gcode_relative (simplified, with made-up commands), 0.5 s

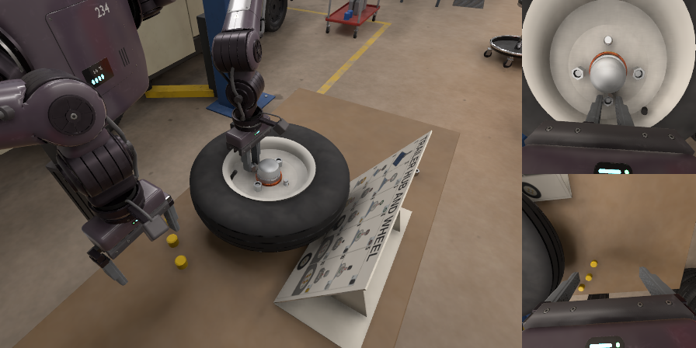R 338 -260 221, -1 1 -100, -25 -97 -1, 110. L 408 61 158, 0 0 -100, -32 -95 0, 23. Base. Camera 624 -442 664, -25 66 -71, 95 32 -4

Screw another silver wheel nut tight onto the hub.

T2 G91 G1 X0.5 Y-0.1 Z0.7 A-0.1 B0.2 C0.2 S8.5
